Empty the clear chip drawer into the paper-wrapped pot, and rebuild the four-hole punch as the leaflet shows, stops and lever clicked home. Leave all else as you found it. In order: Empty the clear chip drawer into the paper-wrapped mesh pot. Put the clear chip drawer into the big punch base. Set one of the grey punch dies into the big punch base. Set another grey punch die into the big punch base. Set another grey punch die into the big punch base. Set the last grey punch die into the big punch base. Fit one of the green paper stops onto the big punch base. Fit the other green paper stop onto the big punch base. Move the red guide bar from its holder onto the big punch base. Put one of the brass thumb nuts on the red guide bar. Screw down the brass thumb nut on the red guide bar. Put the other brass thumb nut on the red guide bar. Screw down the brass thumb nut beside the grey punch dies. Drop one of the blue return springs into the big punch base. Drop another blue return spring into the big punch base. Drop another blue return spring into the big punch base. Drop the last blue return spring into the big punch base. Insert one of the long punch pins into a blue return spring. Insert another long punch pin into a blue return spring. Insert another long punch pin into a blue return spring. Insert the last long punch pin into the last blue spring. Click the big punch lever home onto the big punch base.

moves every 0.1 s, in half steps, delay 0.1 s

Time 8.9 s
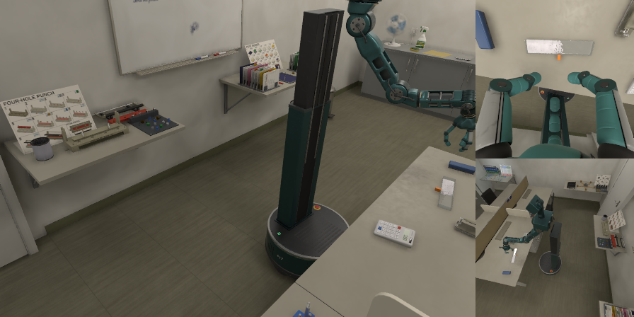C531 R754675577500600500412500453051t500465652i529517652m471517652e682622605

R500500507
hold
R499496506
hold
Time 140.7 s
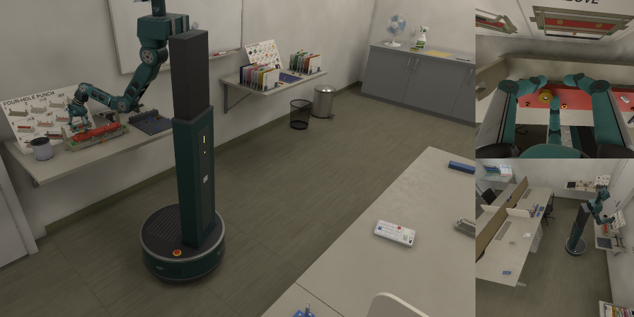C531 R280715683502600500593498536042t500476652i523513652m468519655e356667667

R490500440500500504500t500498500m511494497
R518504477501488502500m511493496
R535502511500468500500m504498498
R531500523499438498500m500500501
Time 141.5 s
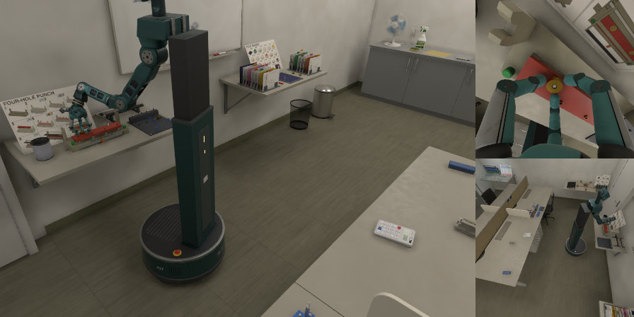C531 R283716678500600501544500590036t500474652i523513652m477513652e352664670

R500498500500468500500
R501498502499490498500
hold
R500500500500500500500
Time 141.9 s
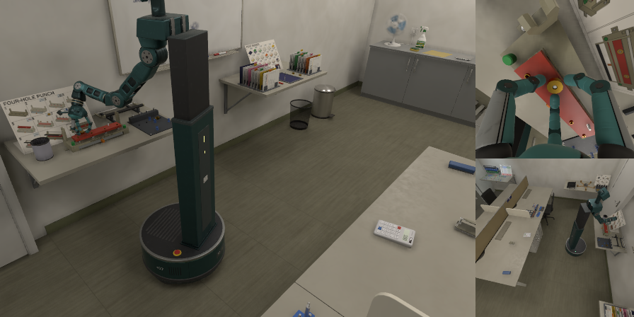C531 R283715678500600500530500595036t500474652i523513652m477513652e349661671

Rt500502500i498499500m502499500
R500500500t500504500i496498500m504498500
Rt500504500
Rt500504500i496498500m504498500
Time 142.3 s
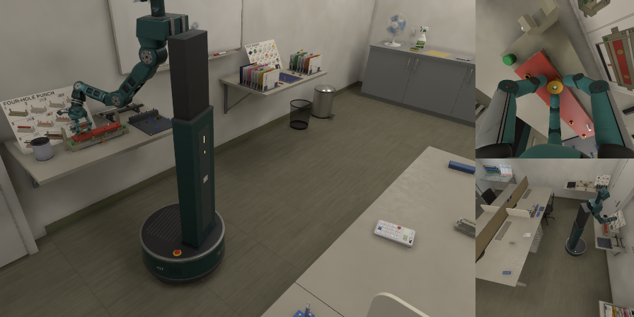C531 R283715678500600500530500595030t500477652i520512652m480512652e349661671

Rt500504500i496498500m504498500
Rt500504500i496498500m504498500
Rt500499500i496498500m504498500
Rt500504498i494496497m506496497
Rt500514493i482490489m518490489
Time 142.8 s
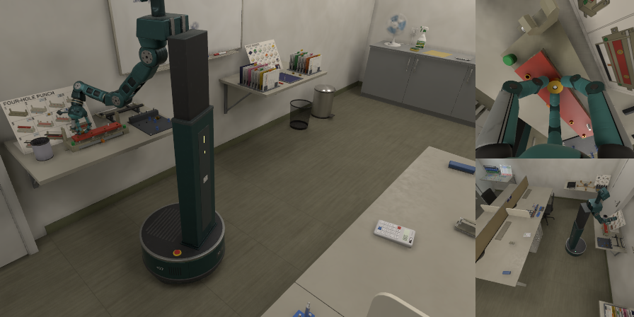C531 R283715678500600500530500595024t500479652i517510653m483510653e349661671

Rt500524487i472484480m528484480
Rt500525486i470483478m529483478
Rt500523487
hold
Rm528484480
hold
R498498501500506500500
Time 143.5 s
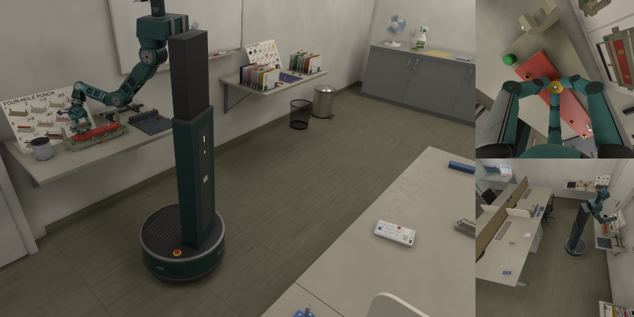C531 R283716678500600500530500595020t500482651i516509652m485509651e350661671

R498498501500536500500
R500498500500568500500
R501498502500586500500
R503500498498590501500
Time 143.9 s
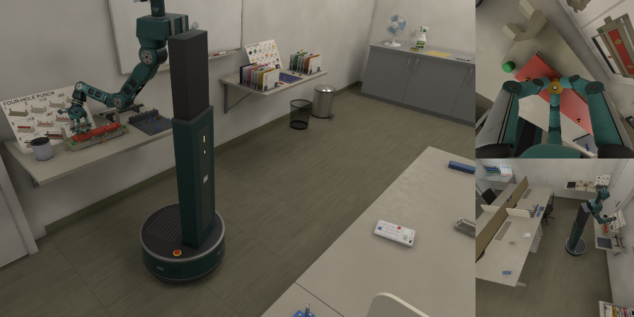C531 R282716678500600501557500582020t500482651i515509651m483510652e355666669

R503500498498592501500t500522488i473484480m530483478
R505498497500592500500
R504498495500592500500
R501500497501586502500
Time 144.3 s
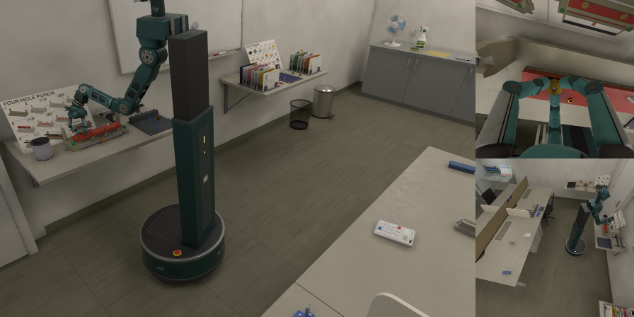C531 R283716679501600500594499534020t500481651i515508651m484509651e361672663

R497500499501558502500
Rm527484480
hold
R502500503500504500500
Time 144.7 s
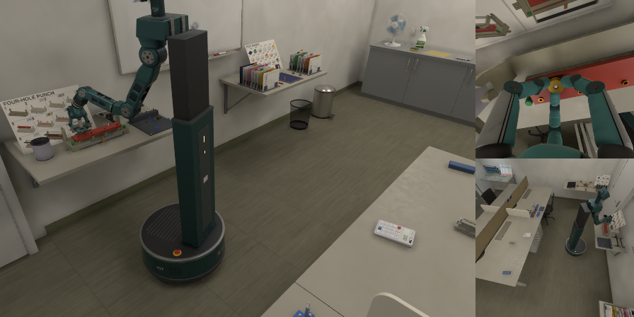C531 R282716678500600500600500502020t500483651i518510652m485508651e362673661

hold
hold
Rt500516491i476486485m521488487
Rt500506497i491495496m508496496
Rt500499500i500500501m499500500
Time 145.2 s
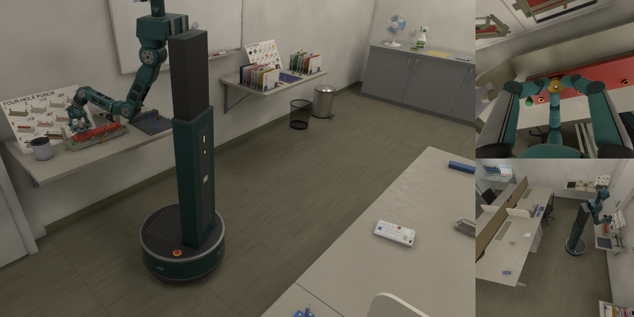C531 R282715678500600500600500502021t500482651i518511652m485509651e362673661

Rt500499500i501500500
Rt500498500i501501500m499501500
Ri502501499m499501499
Rt500498499m499501499
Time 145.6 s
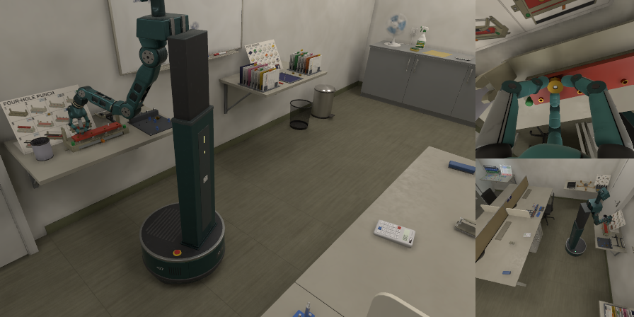C531 R282715678500600500600500501026t500479652i520511652m482510651e362673661

hold
R500500500500498500500
R500500500500484500500
R502500499500466500500
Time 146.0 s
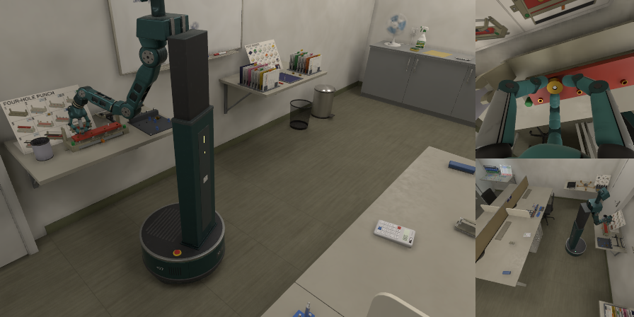C531 R283716678500600500600500508028t500478651i521512652m482511650e362673662

R500500500500438500500
R500500500499414498500
R499500503500400500500t500499501m499501501
R498500501500398500500
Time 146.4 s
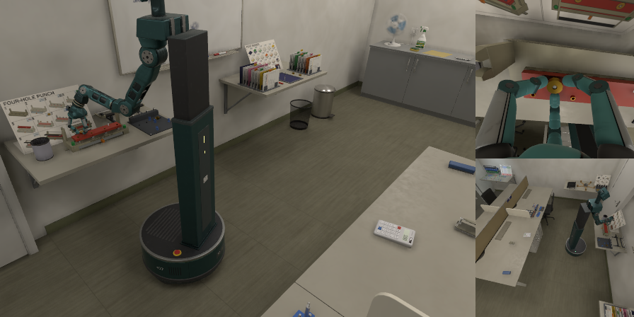C531 R283716678500600500578500563029t500477651i521512652m481511651e359669666

R500500500500396500500t500498501i501501500m498501501
R500498500500402500500i501501501m498501501
R500498500498434501500m498501501
R498498501500468500500t500499501m498501501
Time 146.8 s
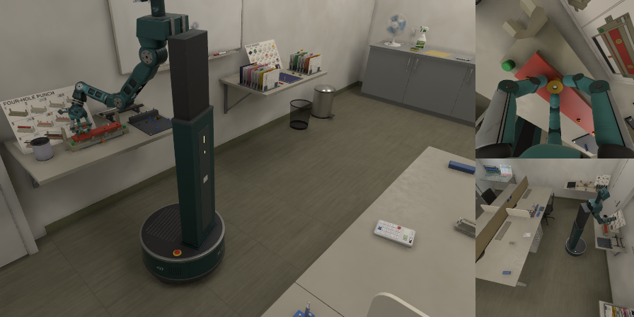C531 R283715678500600500534500594032t500476652i522513652m480512652e350662671

hold
R500500500
hold
Rt500505500i495497500m504498500
Rt500506500
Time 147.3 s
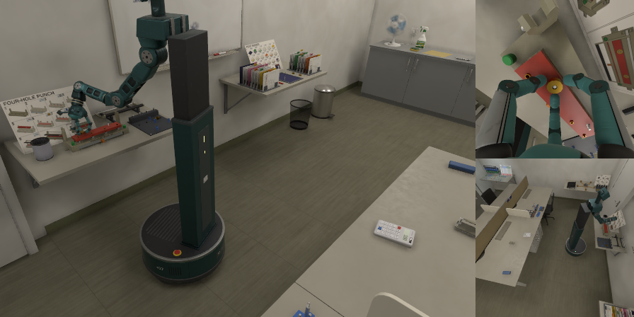C531 R283716678500600501530500595032t500476653i521512653m479512652e350661671

Ri495497500m504498500
Rt500506500i495497500m504498500
Rt500501499i499500499m504498500
Rt500502499i497498499m502499500
Rt500511494i485492492m513493493
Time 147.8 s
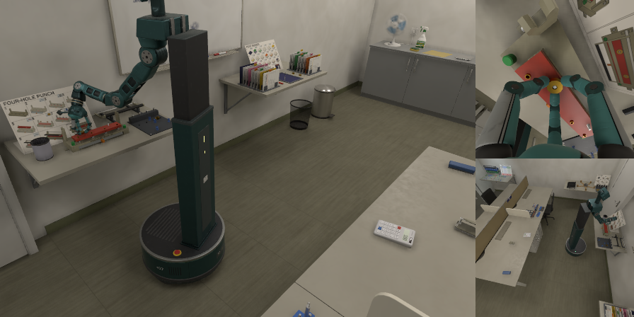C531 R283716678500600501530499595023t500480653i518510653m483510653e350661671

Rt500521490i475485485m523487485
Rt500520490i476486485
Rm521488487
hold
Ri478487486
Ri478487486
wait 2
R500498500500528500500
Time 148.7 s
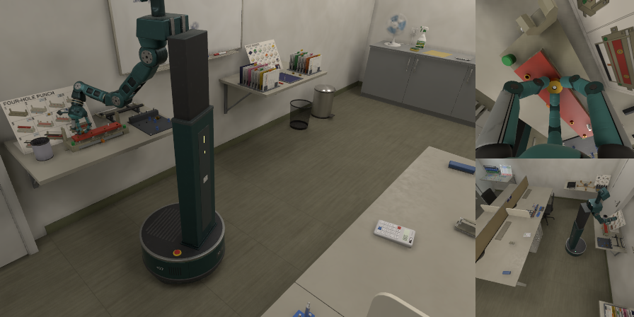C531 R283716678500600501532500595021t500481652i516509652m484509652e350662671

R500498500500558500500
R500498500498574501500
R499498498498570501500t500521489i476485484m523486485
R499498498500546500500t500524487i473484481m526484482
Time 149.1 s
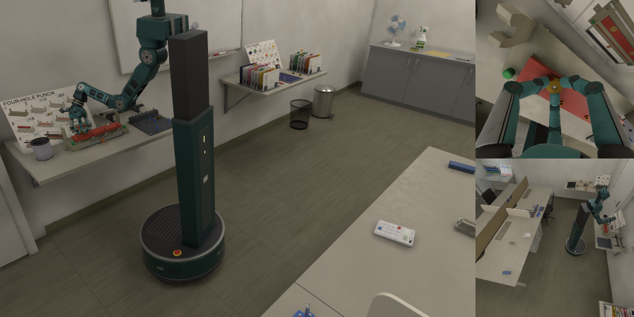C531 R283716678500600500568500573020t500481652i516509652m484509652e356667668

Rt500526485i470482478m529483479
Ri469481478m528483479
R499498503501502502500t500524486i469481478
Ri469481478
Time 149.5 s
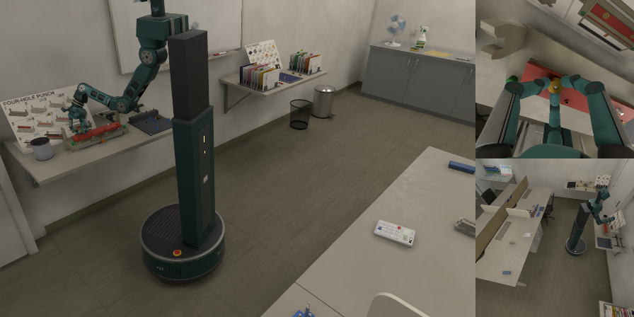C531 R283716678500600500574500568019t500483652i517510652m485509651e357668667

hold
Rt500518491i476485485m522487486
Rt500506497i491495496m508495496
Rt500499500i501500500m499500500
Rt500499500
Rt500499500i501501500m499501500
Rt500498499i502501499m499501499
Rt500494500i505503500m496502500
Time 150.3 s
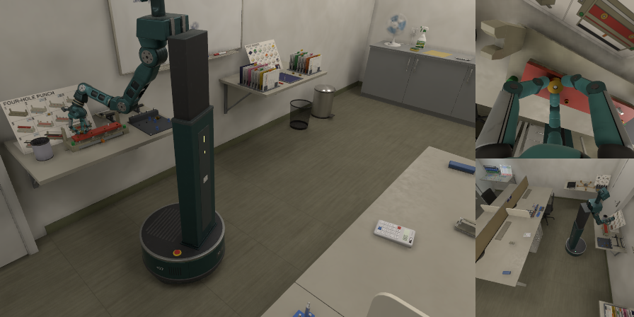C531 R283715678500600500574500567025t500480652i519511653m482510652e357668667

Rt500493500i504502500m495503500
Rm495503500
Rt500498500m498501500
R502496499
